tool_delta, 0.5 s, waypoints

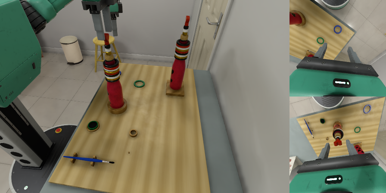R -122 185 488, 1 100 0, 16 -1 99, 55. L -144 282 760, -1 100 0, -23 0 97, 70. Base. Camera 542, 0 69 73, 100 -1 0

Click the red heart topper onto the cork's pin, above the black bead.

R542481435500500500525 L500500500 B500500500
